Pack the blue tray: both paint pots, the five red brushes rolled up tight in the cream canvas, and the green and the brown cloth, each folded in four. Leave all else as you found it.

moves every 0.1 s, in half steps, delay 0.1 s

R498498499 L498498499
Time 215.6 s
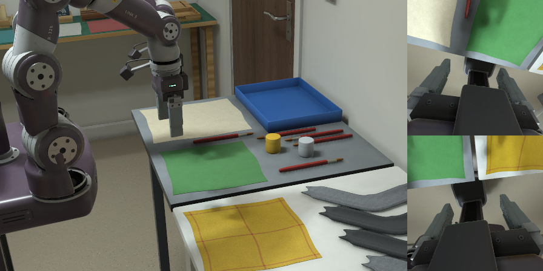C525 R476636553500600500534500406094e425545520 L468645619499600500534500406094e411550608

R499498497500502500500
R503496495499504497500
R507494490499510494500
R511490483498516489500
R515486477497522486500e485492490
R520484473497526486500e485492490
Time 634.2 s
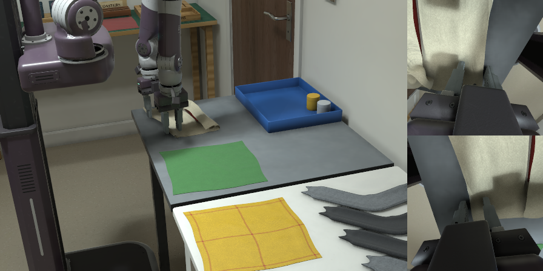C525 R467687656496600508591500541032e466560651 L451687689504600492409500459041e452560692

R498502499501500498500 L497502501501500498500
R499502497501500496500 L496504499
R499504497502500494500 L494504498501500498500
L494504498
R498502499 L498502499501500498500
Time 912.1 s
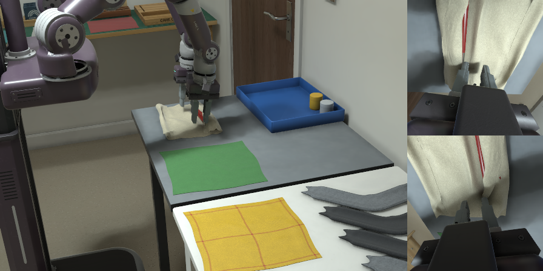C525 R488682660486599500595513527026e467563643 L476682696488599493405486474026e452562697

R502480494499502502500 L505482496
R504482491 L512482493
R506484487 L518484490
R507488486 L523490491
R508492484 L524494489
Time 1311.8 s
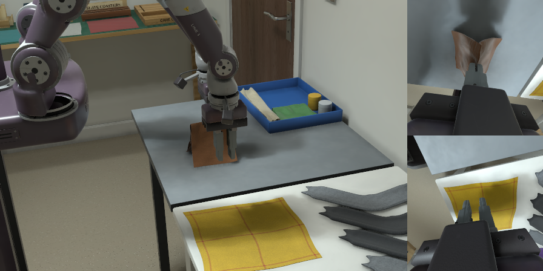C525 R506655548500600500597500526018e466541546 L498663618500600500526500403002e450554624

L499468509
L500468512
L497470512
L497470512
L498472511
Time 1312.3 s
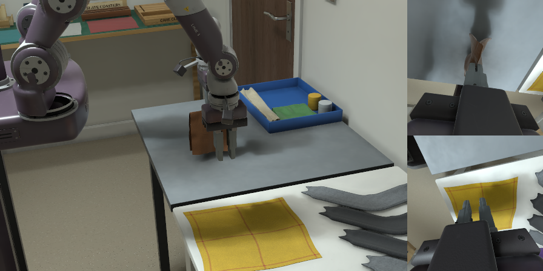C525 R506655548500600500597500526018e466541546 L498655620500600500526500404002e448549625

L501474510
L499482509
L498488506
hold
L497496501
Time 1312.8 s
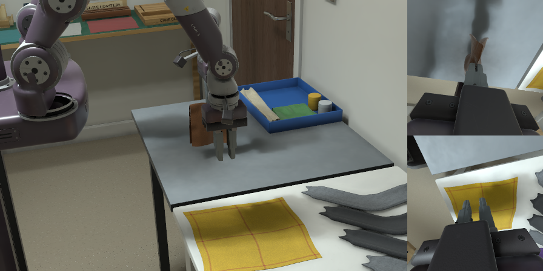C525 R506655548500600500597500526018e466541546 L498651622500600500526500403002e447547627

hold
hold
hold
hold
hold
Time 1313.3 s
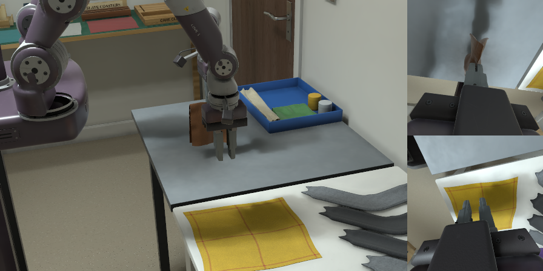C525 R506655548500600500597500526018e466541546 L498651622500600500526500403002e447547626

hold
hold
hold
hold
hold
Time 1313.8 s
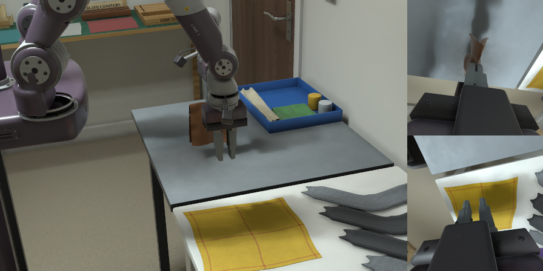C525 R506655548500600500597500526018e466541546 L498651622500600500526500403002e447547626

hold
L497496508499500497500
L497494515
L498492525
L499492535
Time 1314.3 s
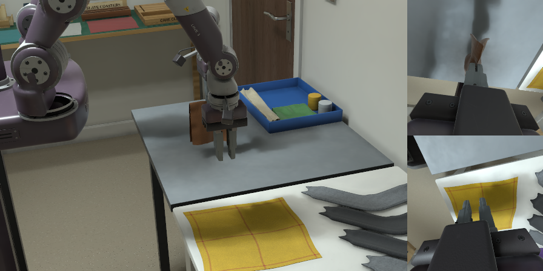C525 R506655548500600500597500526018e466541546 L498651624501600500526500403002e446546628

L498488544503500499500
L497486548504500498500
L498486551
L497486553502500497500
L497486553
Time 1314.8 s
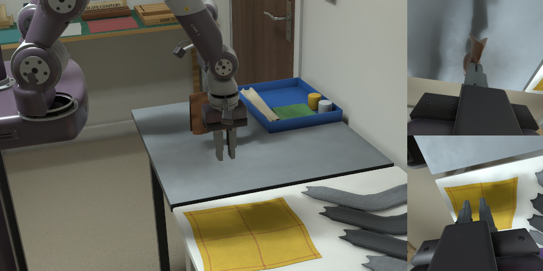C525 R506655548500600500597500526018e466541546 L498648637502600501526501403002e445544634

L498486551503500499500
L498486551503500499500
L498486551504500498500
L498486551
L498488551
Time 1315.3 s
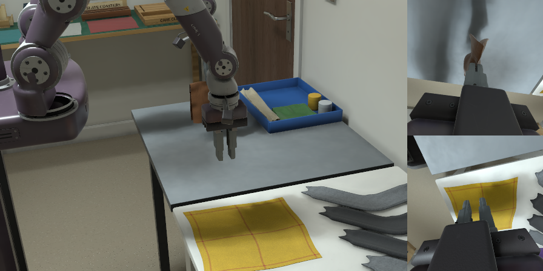C525 R506655548500600500597500526018e466541546 L498644650503600503526502404002e443542641

L498488547502500497500
L498490539
L496492528
L498494518
L497496508
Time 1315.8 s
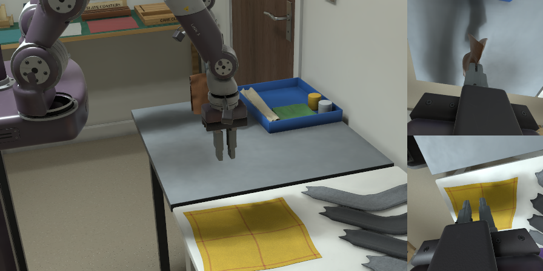C525 R506655548500600500597500526018e466541546 L497643659505600504526503404002e442541645

hold
L497498501
hold
hold
hold
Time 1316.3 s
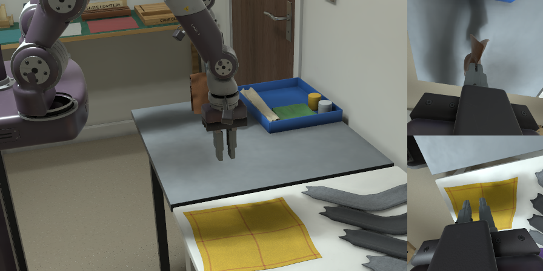C525 R506655548500600500597500526018e466541546 L497642659505600504526503404002e442541645

hold
hold
hold
B503508500
B510521501
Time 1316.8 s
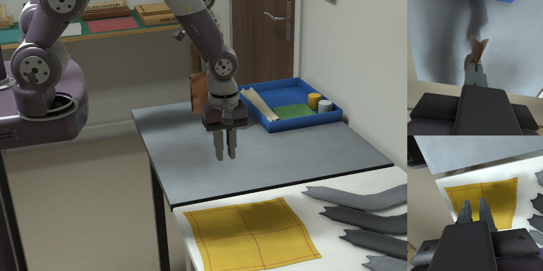C525 R506655548500600500597500526018e466541547 L497642659505600505526503404002e442541646

B516536502
R501498513 B520545503
B521547503
L497498501 B519541503
B513529502
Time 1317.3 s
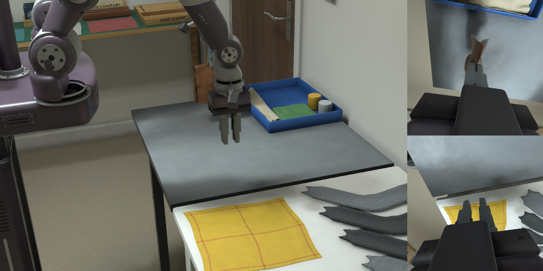C525 R511655574499600499596501527018e470541570 L501643686505600503527502404002e445541669

L497492486503500499500 B507513501
B509502500
B520498500
L503502499 B535499500
L508508510 B546500500
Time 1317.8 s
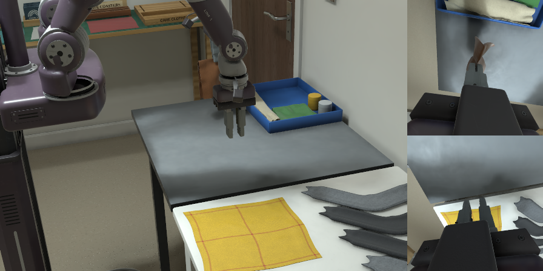C525 R517655577500600501596500527018e478541576 L507641688506600505527504404002e453541675

B552501500
B552501500
B546501500
B535501500
B521500500
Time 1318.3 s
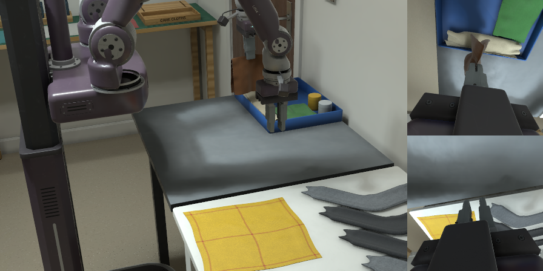C525 R543656585499600500596501527018e501540583 L532643697504600505527503404002e476541682

hold
hold
hold
hold
hold
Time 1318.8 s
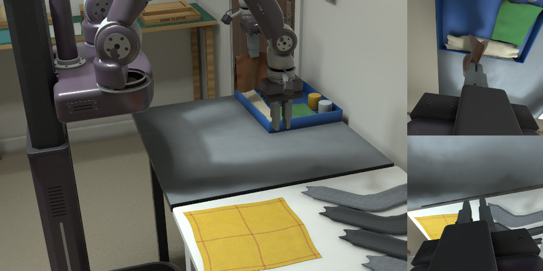C525 R543655585500600500596500527018e503541583 L533642697505600505527503404002e478541682

hold
hold
L496496499
hold
hold
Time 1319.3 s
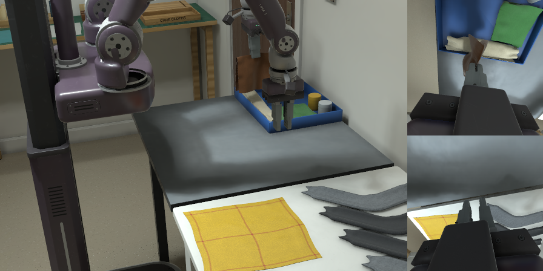C525 R544655585500600500596500527018e503541583 L533642697505600505527503404002e478541682

hold
hold
hold
hold
hold
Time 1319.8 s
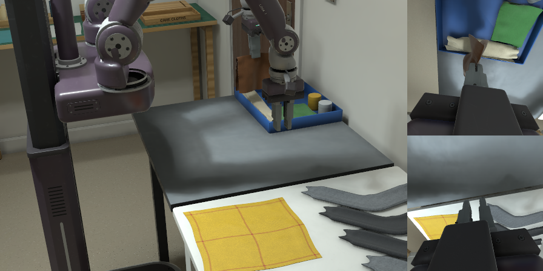C525 R544655586500600500596500527018e503541583 L533642697505600505527503404002e478541682

hold
hold
hold
hold
hold
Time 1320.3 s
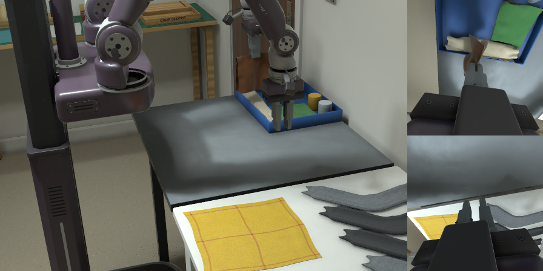C525 R544655586500600500596500527018e503541583 L533642697505600505527503404002e478541682

L499498504
L502498511
L505498522503500499500
L506500530504500498500
L511500538504500498500
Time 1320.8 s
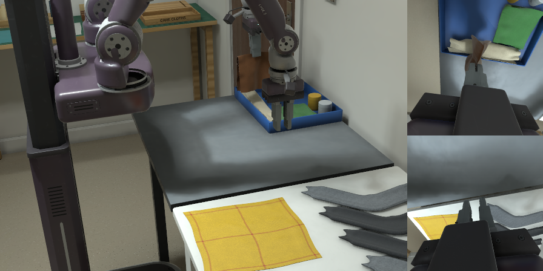C525 R544655586500600500596500527018e503541583 L535643701505600506527504404002e479542684

L513498542504500498500
L514498545504500498500
L514500545505500496500
L514500545505498496500
L512498544506498499500
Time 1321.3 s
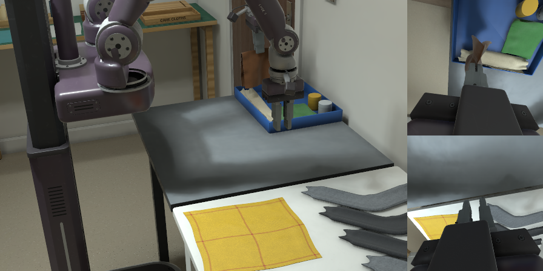C525 R544655586500600500596500527018e503541583 L539643712507599509528507404002e480545689

L514498545506500499500
L513500542505500496500
L512500544505500496500
L514500545
L512502544504500498500
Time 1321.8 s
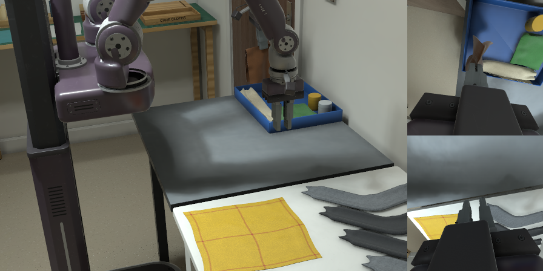C525 R544655586500600500596500527018e503541583 L543643724509599513528510404002e483550694

L512504544504500498500
L512502544505500496500
L512504544505500496500
L512504544
L512504544506500499500
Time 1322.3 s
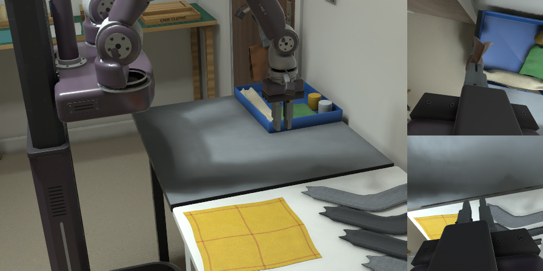C525 R544655586500600500596500527018e503541583 L546645736510598516528512405002e484556700

L512504544506500499500
L513504542505500496500
L510510540505500496500
L508514536
L505522529507500500500
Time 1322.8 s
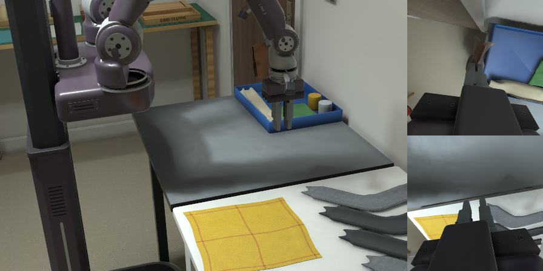C525 R544655586500600500596500527018e503541583 L549647747512597519528515405002e486564705

L501528524511500502500
L499534516513500506500
L500536507511500505500
L501536496511500505500
L504532483509500504500
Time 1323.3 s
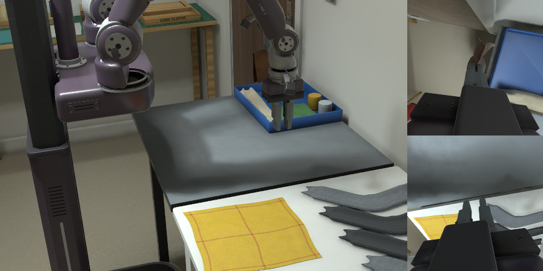C525 R544655586500600500596500527018e503541583 L550657750508596528527525407002e489572704

L506528473507500504500
L506526468505498503500
L507522464
L508520462503500502500
L508516462
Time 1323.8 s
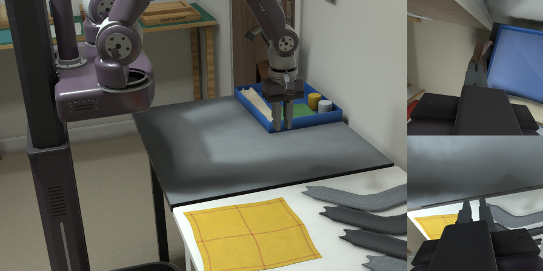C525 R544655586500600500596500527018e503541583 L553664742505594532527530409002e493577699

L505512467
L504508476501500498500
L500504486
L500502493
hold
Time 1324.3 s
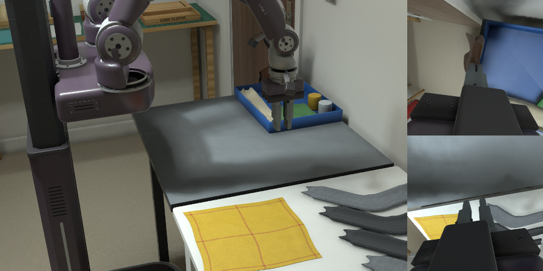C525 R544655586500600500596500527018e503541583 L554666737505594533527531409002e494578696

L498498499
hold
hold
L498498496
L499500494
L500504488
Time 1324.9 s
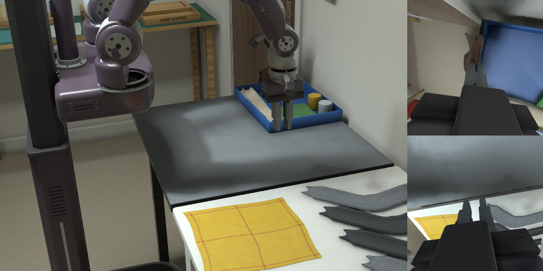C525 R544655586500600500596500527018e503541583 L554666736505594533527531409002e494579696

L501506484
L501510479
L503510478
L504510476
L504510476
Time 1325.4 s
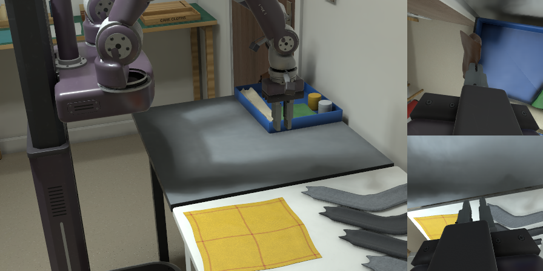C525 R544655586500600500596500527018e503541583 L555669732505594533527531409002e495580693

L504512476
L504510476
L504510476
L503512478
L503512478
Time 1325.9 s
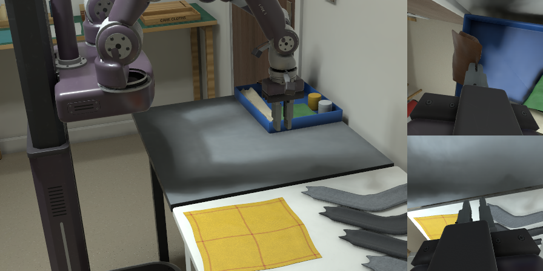C525 R544655586500600500596500527018e503541583 L557672726505594533527531409002e496583690

L504512476
L504512476
L503514478
L503514478
L503514478
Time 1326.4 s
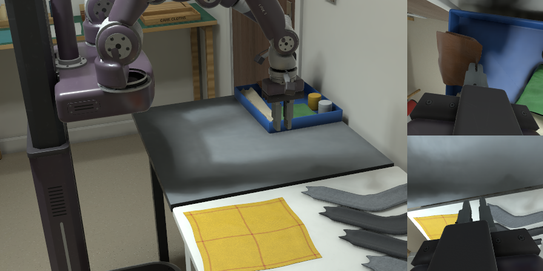C525 R544655586500600500596500527018e503541583 L558676720505594533527531409002e497587686

L501512479
L501510484
L502506489
L500504493
hold
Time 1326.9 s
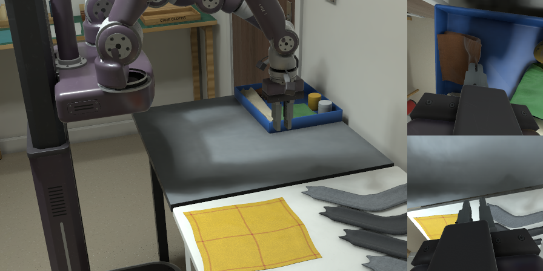C525 R544655586500600500596500527018e503541583 L559679716505594533527531409002e498590684

hold
hold
L498500499
L498502496
L500504493
L499504490
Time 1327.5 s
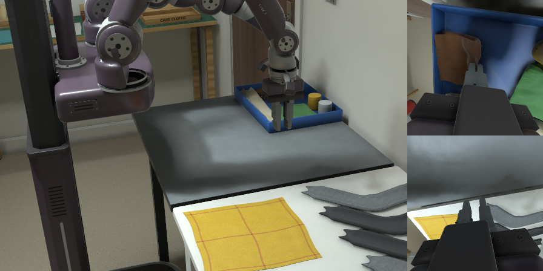C525 R544655586500600500596500527018e503541583 L560680715505594533527531409002e498591684

L500508488
L502510487
L503510485
L501508484
L501508484
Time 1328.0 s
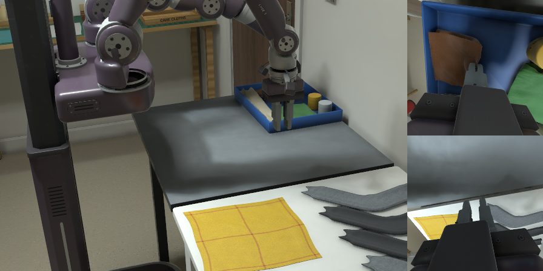C525 R544655586500600500596500527018e503541583 L561683712505594533527531409002e499594682

L503506485
L501506484499500502500
L501506484
L501506484
Re503502502 L502502487e505506492
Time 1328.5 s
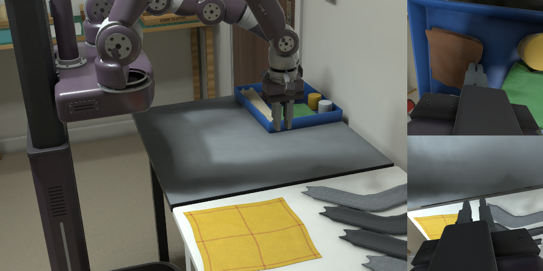C525 R544655586500600500596500527018e503541583 L562685708504594533527531409002e499598679

L499502490
L499500494
hold
hold
hold
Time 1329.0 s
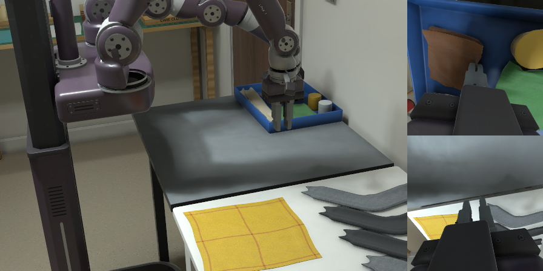C525 R544655586500600500596500527018e503541583 L563685706504594533527531409002e500598679

L497498498
L499498494500500500510
L499498494500500500505
L498500496500500500507
L498498496
L499496494501500498505
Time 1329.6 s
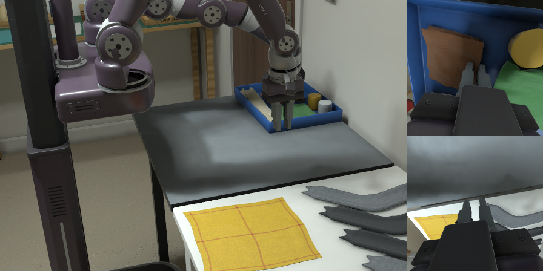C525 R544655585500600500596500527018e503541583 L563686704504594533527531409011e500599678

L497494493
L497494493
hold
L498496499
hold
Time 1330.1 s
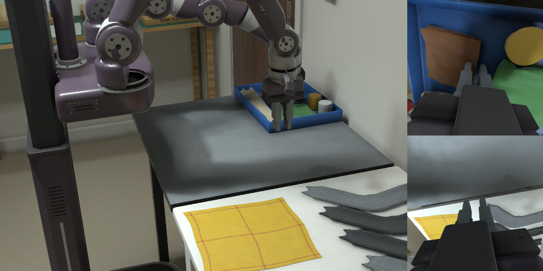C525 R544655585500600500596500527018e503541583 L563685703504594534527531409017e500598677

hold
L497498498496500499500
L497496493492500497500
L500494488488500497500
L503488485484500495500
L500482486484500495500
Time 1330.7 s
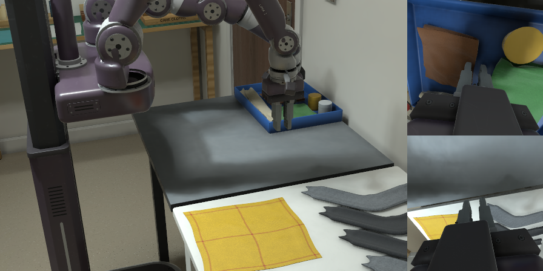C525 R544655585500600500596500527018e503541583 L564684701506596528528525407017e500594678

L498474492488500497500
L497472498489500498500
L496472499
L494472501494500498500
L494470501494500498505
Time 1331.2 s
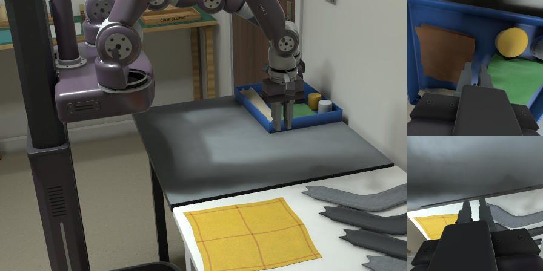C525 R544655586500600500596500527018e503541583 L564678700509598519528516405017e499586680

L491470503
L486472503497500501503
L485474505496500502500
L487474506496500502504
L488474504497500501500
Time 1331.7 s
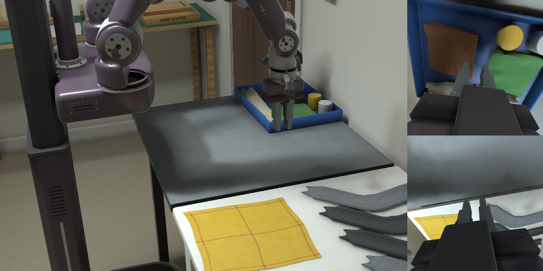C525 R544655585500600500596500527018e503541583 L562671701509598515528512405029e498578682

L488474504497500501504
L485474505496500502500
L485474505496500502503
L488472504496500499500
L488474504496500499503
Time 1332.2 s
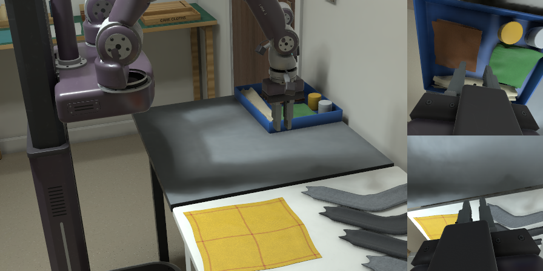C525 R544655586500600500596500527018e503541583 L559665702508599512528509404036e496570683

L488476504
L488478504497500501500
L491484503
L494490501499500502500
L496496499
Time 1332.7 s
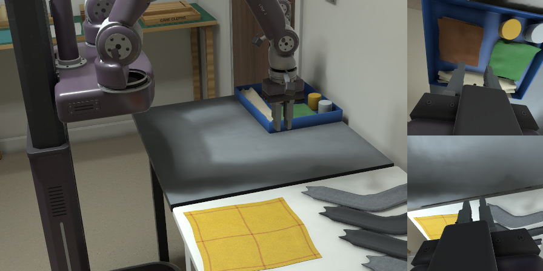C525 R544655586500600500596500527018e503541583 L557660703508599510528507404039e494566685

hold
L497498501
hold
R497498501500500500503 L496498499500500500503
R497496501 L492494497
R498494499500500500508 L484490495498500499507
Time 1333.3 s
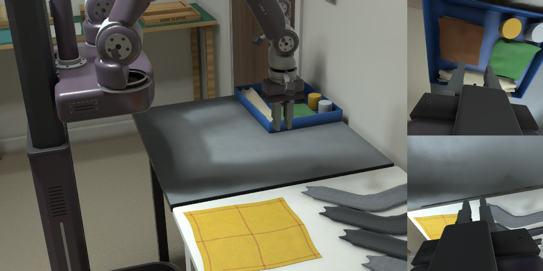C525 R544655586499600500596500527021e503540583 L556660702508599509528507404042e494565684

R498492499 L473482490497500501500
R497490501500500500510 L461476487496500502508
R497486501 L454470482494500501500
R497486501500500500509 L448466481493498503508
R497486501 L445466481493498503500
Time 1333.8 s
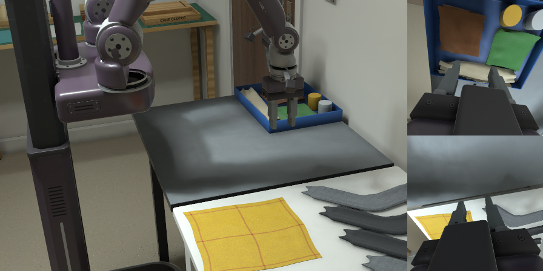C525 R544653586499600500596501527048e502539583 L548655699507600506528504404065e488554683

R498486503500500500511 L445466481493500503508
R497484505 L444470487493500503500
R495482511501500498511 L441472492495500504507
R494482517 L440476501497500505500
R490482522500500500512 L437480509498500506507
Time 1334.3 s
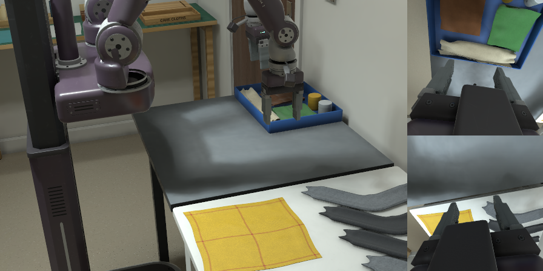C525 R543649587500600501596500527070e500536584 L534647695505600502528500404080e479542683

R491482525 L436484513498502506500
R491480525500500500509 L438484515498502506505
R492482523 L441486514
R493484522500500500503 L449488512499500504500
R494488517 L461490508
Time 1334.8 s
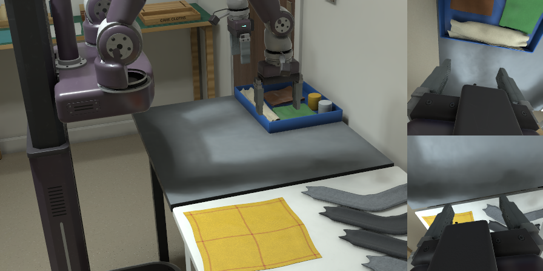C525 R542645593500600500596500527094e497534587 L519643698502600500527500404092e471534685

R495494508 L477494506
R496498502 L489496502
R497498501
hold
hold
